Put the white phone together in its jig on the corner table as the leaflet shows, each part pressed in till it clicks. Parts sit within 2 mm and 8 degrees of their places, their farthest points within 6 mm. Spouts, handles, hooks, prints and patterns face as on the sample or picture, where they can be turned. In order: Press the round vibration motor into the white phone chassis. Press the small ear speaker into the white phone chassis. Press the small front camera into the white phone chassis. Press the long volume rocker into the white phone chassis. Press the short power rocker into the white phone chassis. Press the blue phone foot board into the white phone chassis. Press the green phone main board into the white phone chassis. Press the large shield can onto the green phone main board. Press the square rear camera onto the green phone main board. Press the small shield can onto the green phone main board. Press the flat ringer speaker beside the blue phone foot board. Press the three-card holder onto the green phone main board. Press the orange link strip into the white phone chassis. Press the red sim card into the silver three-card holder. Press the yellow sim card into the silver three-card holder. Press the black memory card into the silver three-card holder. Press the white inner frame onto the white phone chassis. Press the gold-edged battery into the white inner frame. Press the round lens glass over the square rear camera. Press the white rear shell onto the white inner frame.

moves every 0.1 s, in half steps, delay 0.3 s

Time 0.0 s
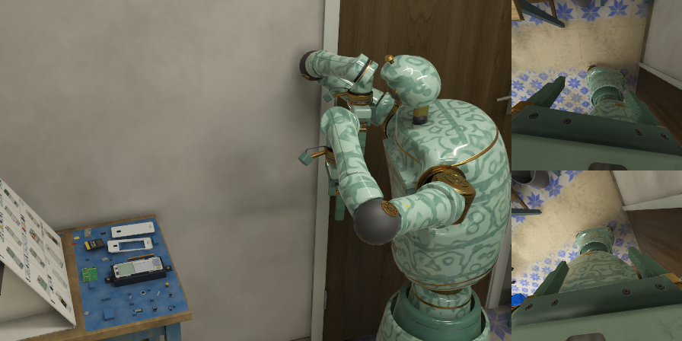C527 R569691658500600501496499600110e544652723 L548702592501600500497500600110e560671525

hold
R502496500 L502496500
R502490500e506488501 L502490500e508484499
R504480501e511478504 L502480500e514468499
R504472501500500502500e515468507 L504470501500500502500e518458499
R504464501e517460507 L504462501e518454499
R502456498e521450508 L502454500e522444500
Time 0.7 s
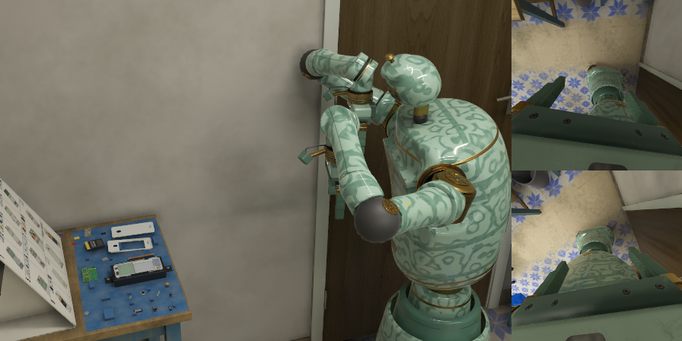C527 R569689658500600501496499600110e544651723 L548700592501600500497500600110e561670525

R502450500e523446508 L504450501e522440500
R500442500e525442508 L502442500e522436502
R502440500e525442507 L500438500e522436504
R502446500e522446504 L502446500e520442504
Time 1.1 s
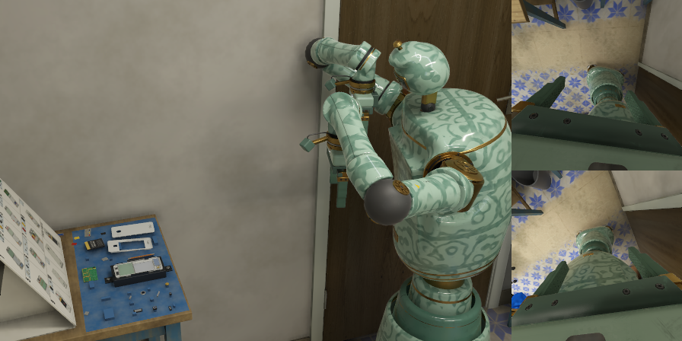C527 R570681658499600501496499600110e548643724 L549692592500600500497500600110e565659525

R502450500e519450505 L502450500e518446503
R500454500e519452505 L500454500e516448503
R500458500e518454503 L500456500e514452502
R500460500e516456503 L500460500e514454502
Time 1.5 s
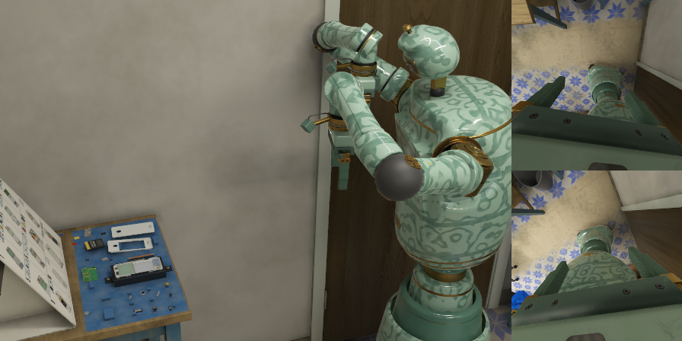C527 R570669658499600501496499600110e554631726 L549680592500600500497500600110e569646525

R500460500e514458502 L502462500e512456502
R502458500e514456502 L502458500e512454502
R502454500e516452503 L500454500e514450502
R500456500e514454502 L500454500e512450502
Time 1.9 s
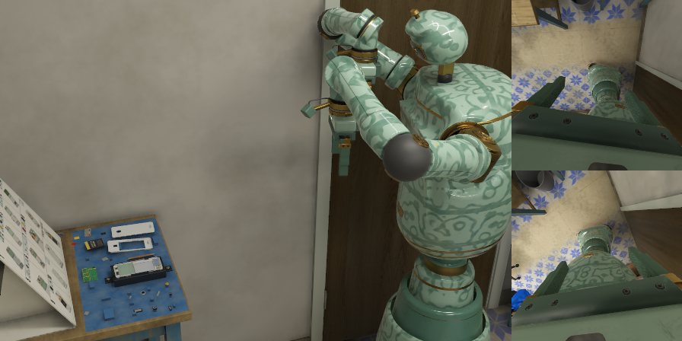C527 R570660658500600501496499600110e557621727 L549671592501600500497500600110e572636526

R500456500e514454502 L500454500e511452504
R500458500e512456502 L500458500e509454504
R500458500e512456502 L500458500e510452502
R500456500e512454502 L502456502e510450502
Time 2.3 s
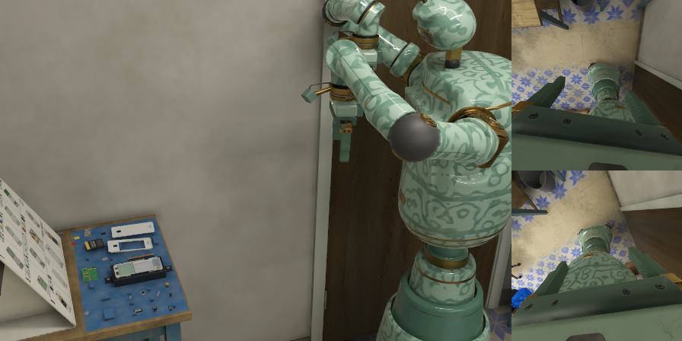C527 R570651658500600501496499600110e560612727 L549662592500600500497500600110e575625527

R500452500e512452500 L502452502e509448504
R500454500e512452500 L500454500e510452502
R500458500e510456500 L500458500e510454502
R500462500e508460501 L500462500e508458501
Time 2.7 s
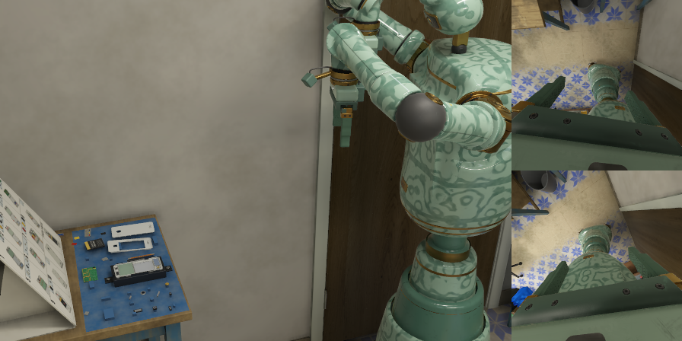C527 R570642658500600501496499600110e563602728 L549653592500600500497500600110e577615527

R500458500e508458499 L500458500e508454501
R500456500e510454500 L500456500e508452501
R502458500e508456499 L500458500e508454501
R502460500e508458501 L500460500e506456501
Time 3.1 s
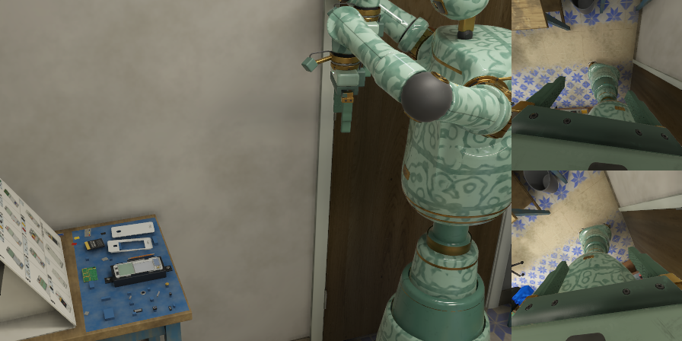C527 R570633658500600501496499600110e565593728 L549644592500600500497500600110e579605528

R500464502e506460501 L500464500500500498500e506458501
R498470502e504462501 L500470500e504460501
R500480500e502474500 L500480500e504472501
R500490500e500486498 L500488500e504484501
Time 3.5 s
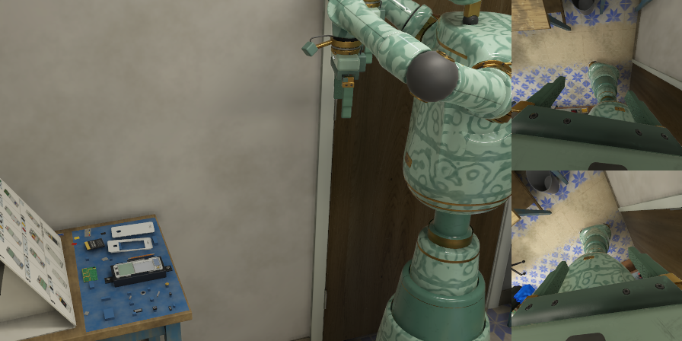C527 R570624658500600500496500600110e567584728 L548635592501600500497500600110e580596528

R500496500 L500496500
hold
hold
hold
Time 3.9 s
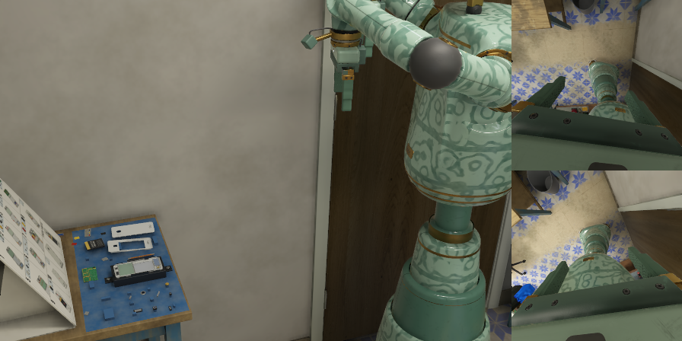C527 R570621658500600501496499600110e567578729 L548632592501600500497500600110e581590529

hold
L502498500 B501500501
B502500502
B504500503
B506501505
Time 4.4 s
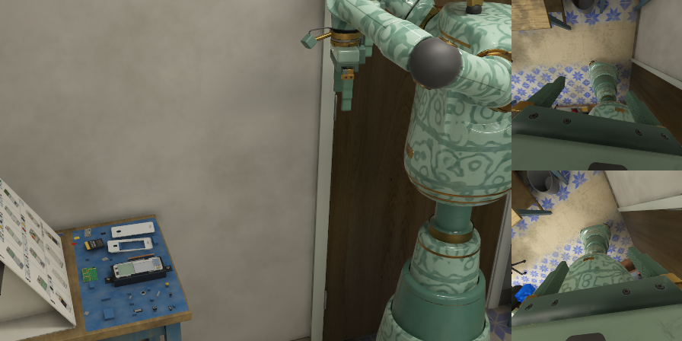C527 R569621658500600500496499600110e567578729 L548632592501600500497500600110e581589529

B508501507
B509501508
B511501509
B513501510
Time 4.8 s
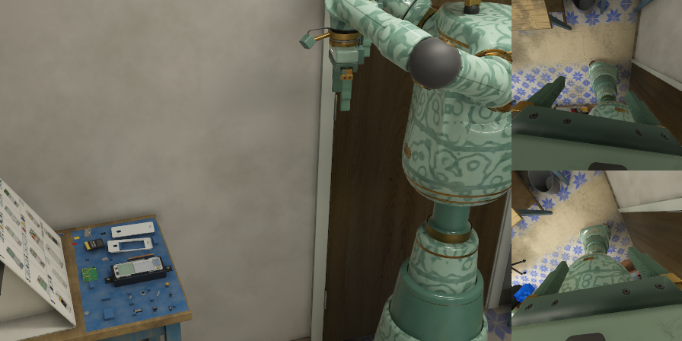C527 R567621657499600500495500600110e565578728 L547632591501600500496500600110e580589528

B514501512
B515502514
B517502515
B519502516
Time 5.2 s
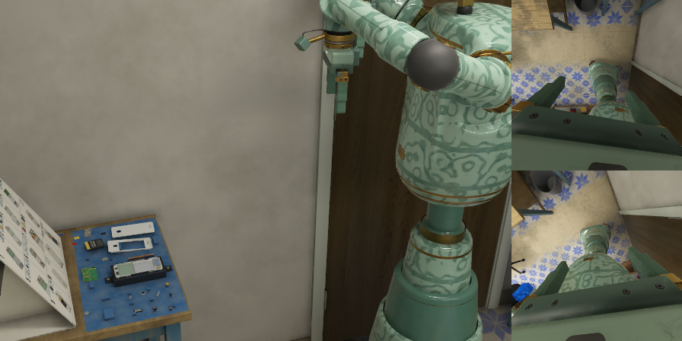C527 R562621655499600500492500600110e558578725 L544632587501600500493500600110e579589526

B520502517
B522502518
B523502519
B524503520
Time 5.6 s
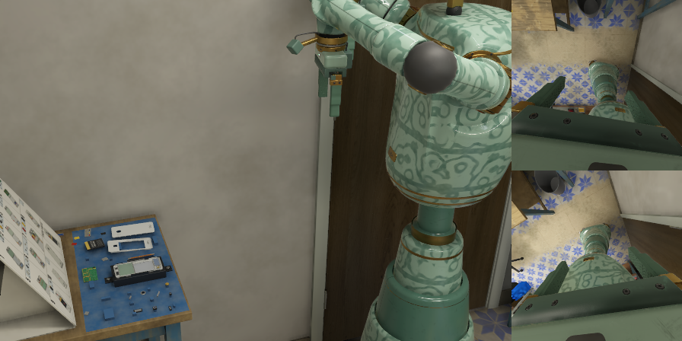C527 R554621650499600500488499599110e548578721 L539632582501600500489500599110e577589522

B525503521
B526503522
B527503523
B528503524
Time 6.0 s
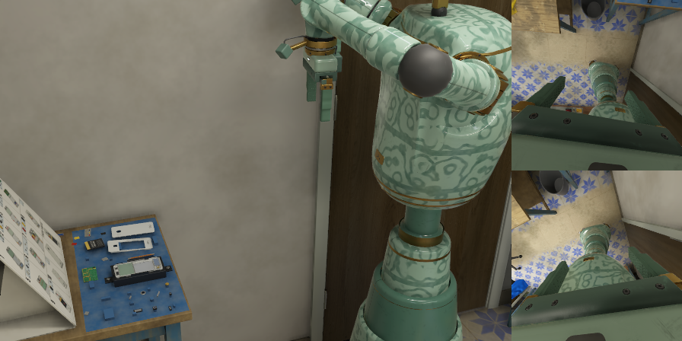C527 R544621644499600500482500598110e534578714 L532632575501600500483500599110e574589518

B529503525
B530503525
B530503525
B531504526
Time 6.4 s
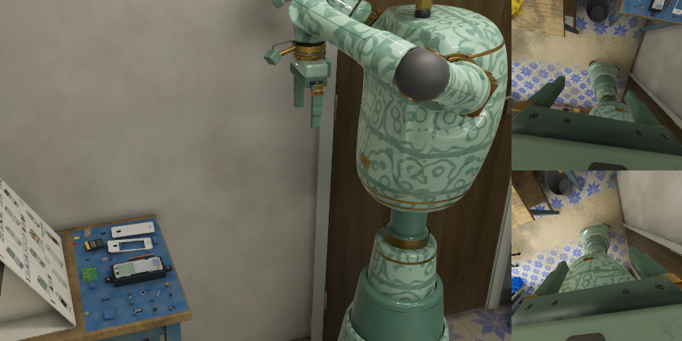C527 R533621636499600500476500597110e518578705 L526632566501600500476500597110e571589512

B531504527
B532504527
B532503527
B532503527
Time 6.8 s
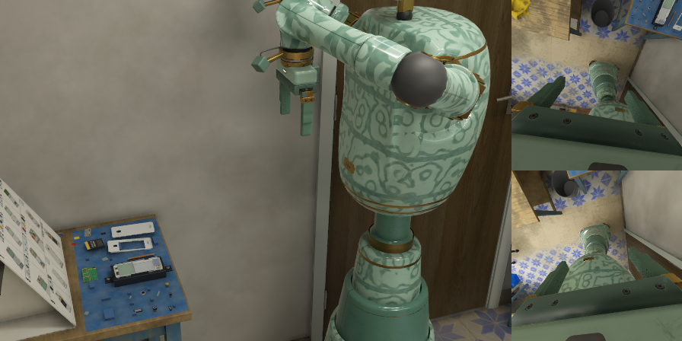C527 R521621626499600500468500595110e501578694 L519632556501600500469500595110e568589505

B532504527
B532504527
B532504527
B532503527
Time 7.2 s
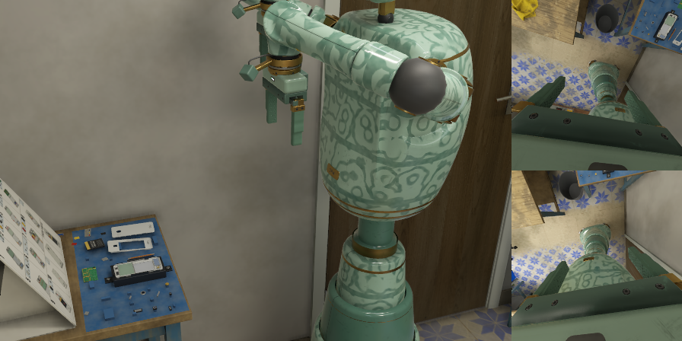C527 R509621614499600500461500592110e484578681 L513632544501600500462500592110e566589498

B532503527
B531503527
B530504526
B530504526
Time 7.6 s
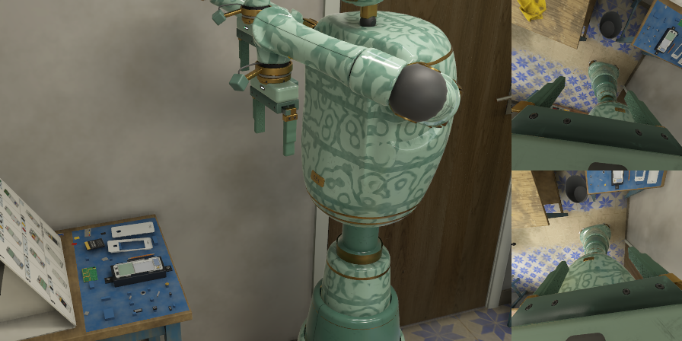C527 R498621601499600500454499589110e468578666 L507632532501600500454500589110e564589490

B530504525
B529503524
B528503523
B527503523
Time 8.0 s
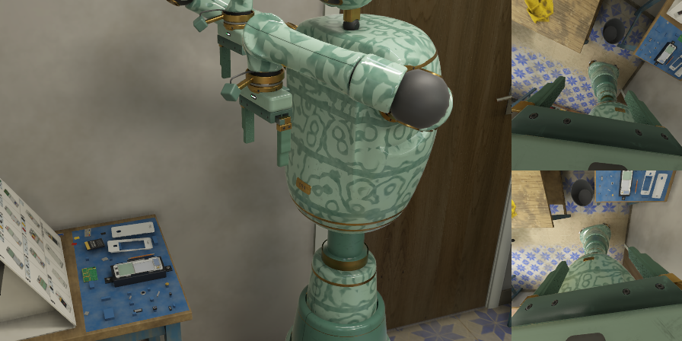C527 R489621589499600500447499585110e453578650 L504632520501600500448500585110e563589483

B526503523
B525502522
B524502520
B522502519
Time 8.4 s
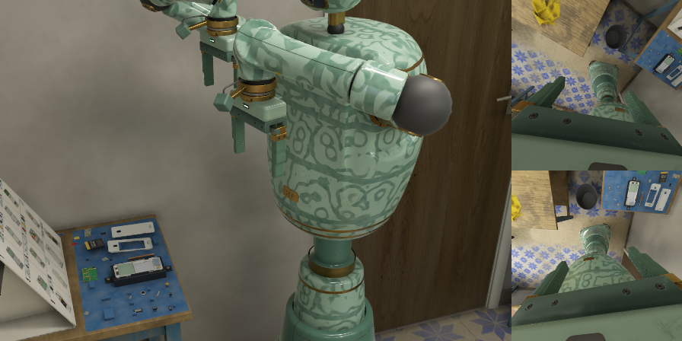C527 R481621577499600500441500581110e441578636 L500632510501600500442500581110e563589476

B521503518
B520502517
B519502515
B517502514
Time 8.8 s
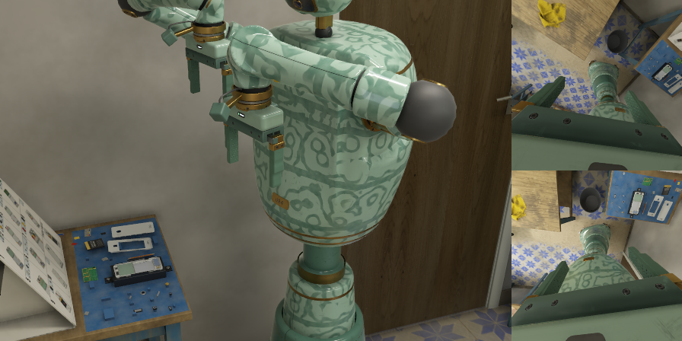C527 R475621566499600500437500577110e432578622 L498632500501600501437500578110e563589470

B515502513
B514501512
B513501511
B511501509
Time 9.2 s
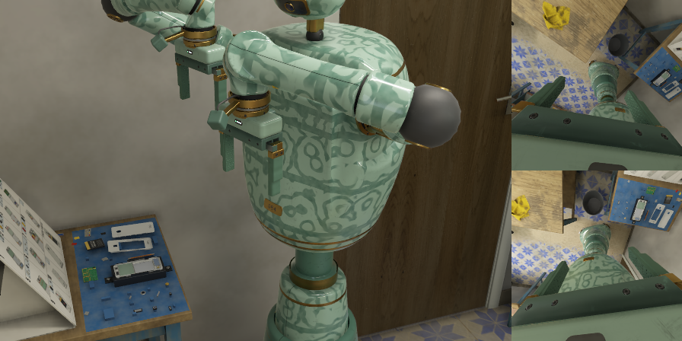C527 R471621558499600500433500574110e425578611 L497632493501600501434500575110e563589466

B509501508
B507501506
B506501505
B504500503
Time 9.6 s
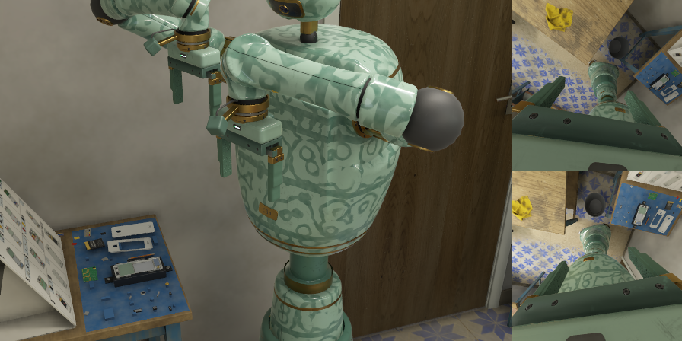C527 R468621552499600500431499572110e421578604 L497632488501600501432500573110e563589463

hold
hold
hold
hold
